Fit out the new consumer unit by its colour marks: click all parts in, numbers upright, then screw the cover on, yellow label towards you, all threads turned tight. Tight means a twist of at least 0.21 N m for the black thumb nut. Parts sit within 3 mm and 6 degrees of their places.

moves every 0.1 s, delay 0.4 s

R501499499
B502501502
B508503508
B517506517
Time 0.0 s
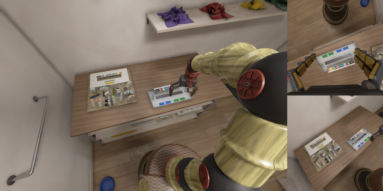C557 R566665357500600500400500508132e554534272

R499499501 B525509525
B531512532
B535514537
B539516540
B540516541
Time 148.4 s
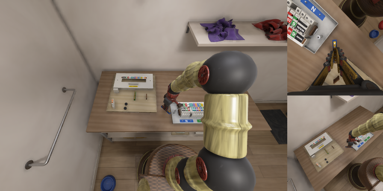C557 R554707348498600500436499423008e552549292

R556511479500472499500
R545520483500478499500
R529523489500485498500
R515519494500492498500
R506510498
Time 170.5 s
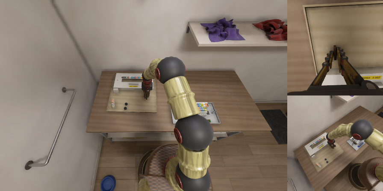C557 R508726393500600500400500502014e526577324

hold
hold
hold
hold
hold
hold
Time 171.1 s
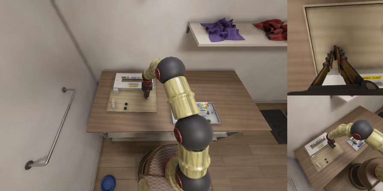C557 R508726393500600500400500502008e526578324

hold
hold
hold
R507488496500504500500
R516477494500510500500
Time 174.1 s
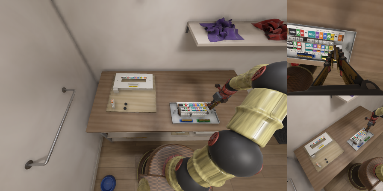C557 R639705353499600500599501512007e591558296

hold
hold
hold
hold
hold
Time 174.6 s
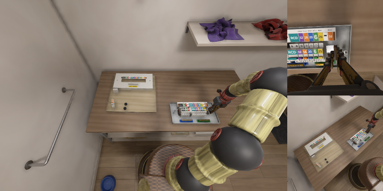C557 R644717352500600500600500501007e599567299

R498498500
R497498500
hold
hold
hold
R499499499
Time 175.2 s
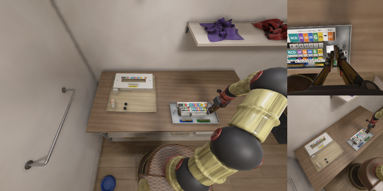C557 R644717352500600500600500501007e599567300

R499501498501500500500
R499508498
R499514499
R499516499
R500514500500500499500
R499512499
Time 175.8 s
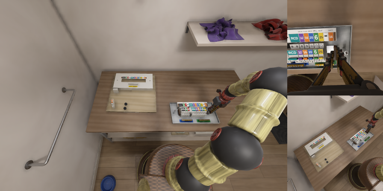C557 R643718352500600500600500501007e599567300

R499511499
R499511499
R499515499
hold
R499514499
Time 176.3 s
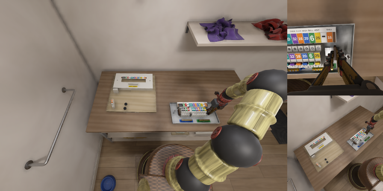C557 R643726352500600500600500501007e601572302

R499505499
R499495499
R499493499
hold
hold
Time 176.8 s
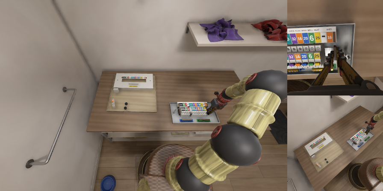C556 R645726354500600500600500501007e603573305

R499493499501500500510
R499493499501500500507
R499493499500500500500
hold
hold
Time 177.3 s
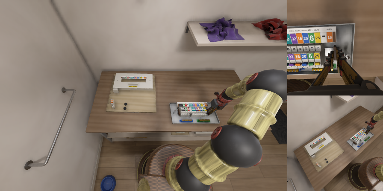C557 R643726351500600500600500501007e601572302

hold
hold
hold
hold
hold
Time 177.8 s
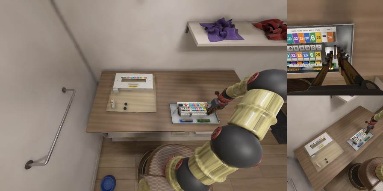C557 R644724352500600501600500501014e601571302

hold
R499492499
R499485499
R499474499
R498468498
R499470499
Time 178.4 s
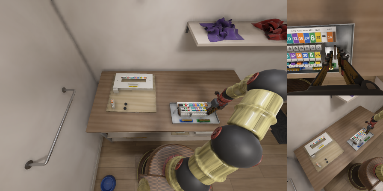C557 R643724352500600501600500501014e601571302

R499479499
R499490500
hold
hold
R499498499
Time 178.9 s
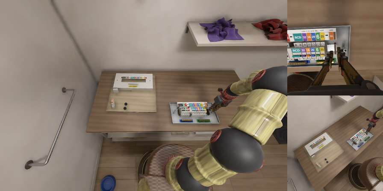C557 R644712352500600501600500501014e597564298

hold
hold
hold
R499498498
hold
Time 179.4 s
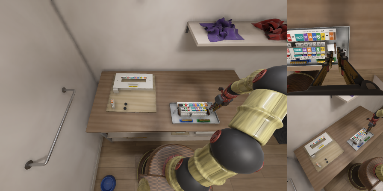C557 R643711352500600501600500501014e596563297

hold
hold
R492490501500497500540
R484484504500494500540
R469483508500488500540
R456490510500482500540
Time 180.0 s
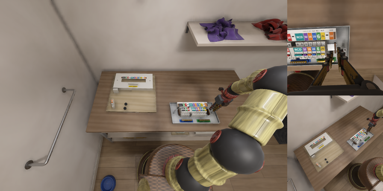C557 R643711352500600501600500501014e596563297

R444495514500477500539
R438498516500474500500
R436499517500473500500
R436499517500473500500
R436498517500473501500
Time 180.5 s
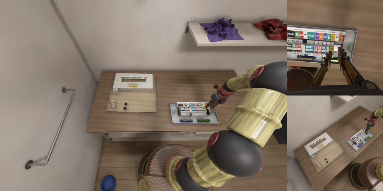C557 R632706355500600501599500517025e589558297

R435498517500472501500
R435498517500472501500
R435499517500473501500
R436499517500473501500
R436499517500473501500
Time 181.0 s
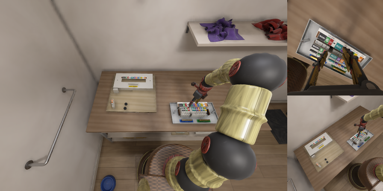C557 R597705365501600500577499564057e570555301

R436498517501473501500
R436498517501473502500
R436498518500473502500
R437498518500473501500
R437498518500473501500
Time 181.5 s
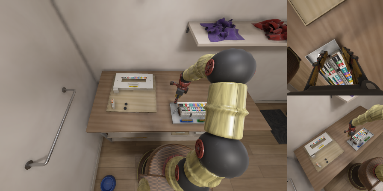C557 R564706373502600500537500593057e554556305

R437498518500472501500
R437498518500472501500
R437499517500473501500
R437499518500473502500
R437499518500473502500
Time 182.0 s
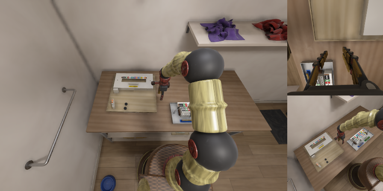C557 R532705383501600500490500599057e538560310

R437499518500473501500
R436499518501473501500
R436500518501473501500
R437500517500473501500
R438500518500473501500
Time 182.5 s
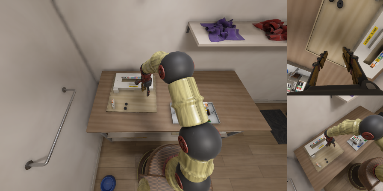C557 R499706391501600499444501583057e522568316

R438500518500473502500
R437500517501473502500
R438500517501473501500
R443499515501475501500
R451499513500479501500
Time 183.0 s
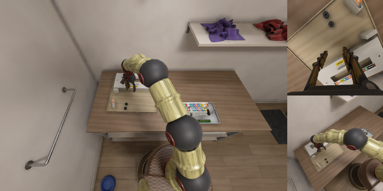C557 R470707400501600499414502551057e509579321

R466499509500485501500
R480499505501490501500
R493498502
R498496500
hold
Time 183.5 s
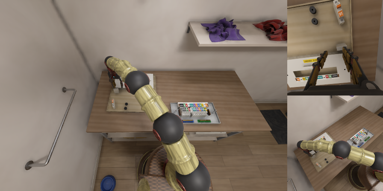C557 R438708409501600499400501505057e492602326

R501498498500500501500
hold
hold
hold
hold
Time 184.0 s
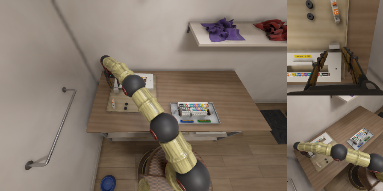C557 R433708410501600500400501499057e490604326

R503498498
R504498498
hold
hold
hold
R501502499
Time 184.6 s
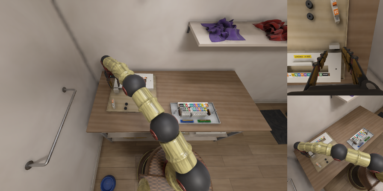C557 R434708410500600500400500499057e491603326

R502507498
R502514498
R501516498
R501515498
R501510499
hold
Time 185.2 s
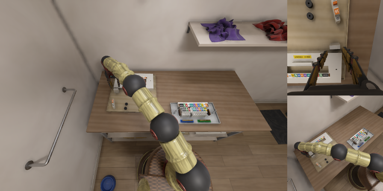C557 R434709410500600500400500499057e491604327

hold
R501497498
hold
hold
hold
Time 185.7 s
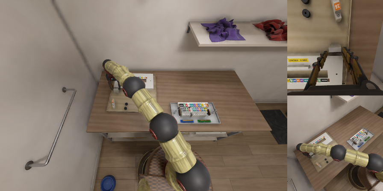C557 R434717410500600500400500499057e490609327

R502498498501500500476
hold
hold
hold
R501498499
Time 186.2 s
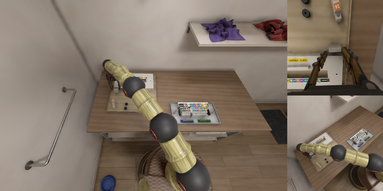C557 R434717410500600500400500499057e490608327

hold
hold
hold
hold
hold
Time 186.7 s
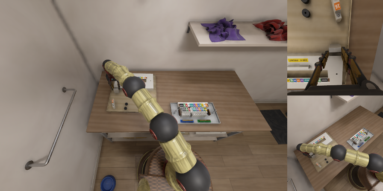C557 R434717410500600501400500499044e490608327

hold
hold
R508488496500502500500
R517477493500504500500
R533460490500507501500
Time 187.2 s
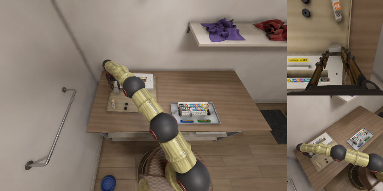C557 R434717410500600501400500499043e490608327

R547451485499509500500
R558450482499512500500
R564458481499513499500
R566474480499514499500
R566488481499514499500
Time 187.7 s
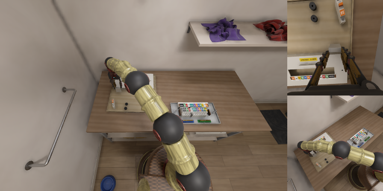C557 R446704406499600501400499508043e499589323

R567497480499514499500
R567498481499514499500
R567498480499514499500
R567498480499514499500
R567498480500515499500
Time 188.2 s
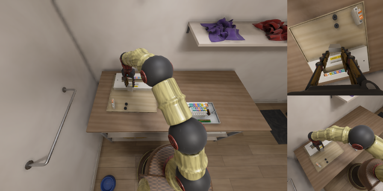C557 R478692398499600501405499532043e516567314

R567499480500514499500
R566499481499514499500
R566499481499514499500
R567498481499514499500
R567499480500514499500
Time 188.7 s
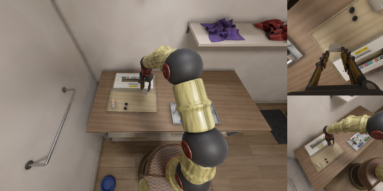C557 R512692388499600501416499555043e533556307

R566498481500514499500
R566499481500514499500
R567498481500514499500
R567499480499514499500
R567498481499514499500
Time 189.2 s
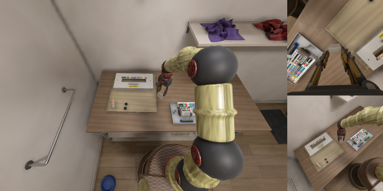C557 R542692380499600500431499572043e545552301

R567499481499514499500
R567499482500514498500
R567498481500514498500
R566498481500514499500
R566498481500514499500
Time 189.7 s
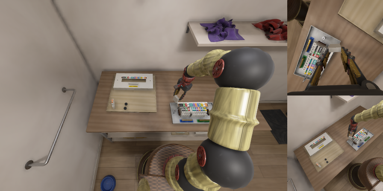C557 R578692369499600500453500588043e562549295

R567499482500514499500
R567499482499514498500
R565498482499514498500
R561498482500513499500
R551503485500511499500
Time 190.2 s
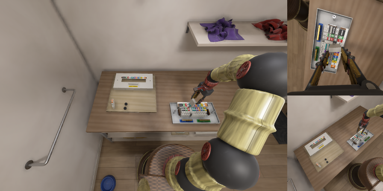C557 R609692361499600500474500597043e573550292

R539510489500508499500
R522524494499505498500
R509533498500502499500
R501532499
R500522500
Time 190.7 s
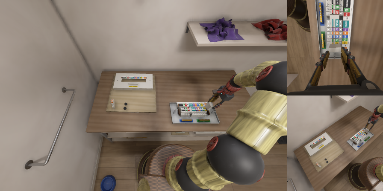C557 R638694353499600500496500600043e587553291

R499510499
R499502499
hold
hold
hold
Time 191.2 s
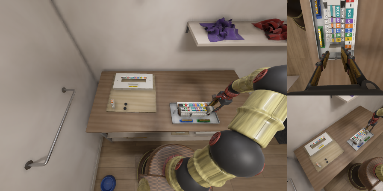C557 R642708351500600500499500600043e594561295

hold
R498498499
R496499500
hold
hold
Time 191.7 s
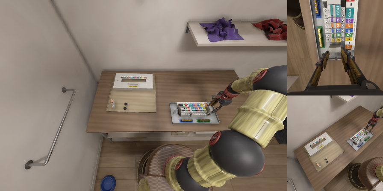C557 R643708352500600500499500600043e595562296

hold
R495506499
R491514500
R491517499
R496513500
R499512499
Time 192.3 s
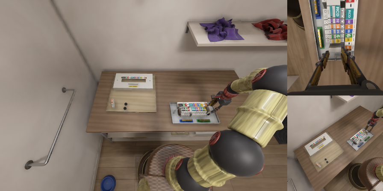C557 R642708352500600500499500600043e595562296

R500514499
R499517499
R499519499
R498517499
R498516499
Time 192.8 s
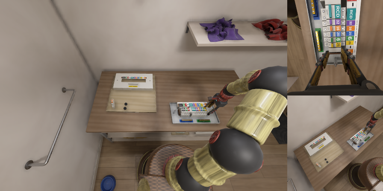C557 R640715352500600500499500600043e596565299

R498506498
R498496498
R498494498
R499493498
hold
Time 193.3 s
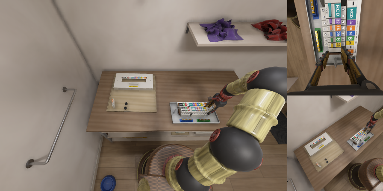C556 R641716354500600500499500600043e598567302

hold
R499493499500500500512
hold
hold
hold
